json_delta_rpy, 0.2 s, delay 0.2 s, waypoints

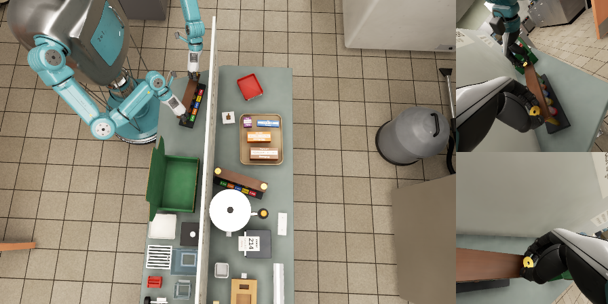R 465 -204 138, 0 0 -100, 80 -60 0, 21, tips 17 28 125, 25 64 126, 6 64 126. L 472 8 138, 1 0 -100, -18 98 0, 21, tips 16 -28 124, 24 -63 125, 6 -66 126. Base. Camera 793 -667 1504, -5 24 -97, 97 23 0

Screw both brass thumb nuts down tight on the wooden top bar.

{"right": {"position": {"x": -0.1, "y": -0.3, "z": -0.3}, "rotation": {"roll": 0.0, "pitch": 0.0, "yaw": 8.3}, "grip": 0.26, "thumb": {"thumb_x": 0.0, "thumb_y": -2.0, "thumb_z": 0.0}, "index": {"index_x": 0.0, "index_y": 2.5, "index_z": 0.0}, "middle": {"middle_x": 0.0, "middle_y": 3.1, "middle_z": 0.0}}, "left": {"position": {"x": 2.0, "y": -1.0, "z": -0.7}, "rotation": {"roll": 0.1, "pitch": 0.0, "yaw": 8.9}, "grip": 0.25, "thumb": {"thumb_x": -0.1, "thumb_y": 1.1, "thumb_z": -0.1}, "index": {"index_x": 0.0, "index_y": -2.6, "index_z": 0.0}, "middle": {"middle_x": 0.0, "middle_y": -2.5, "middle_z": 0.0}}, "base": {"forward": 0.1, "left": 0.2, "turn_left": 0.0}}
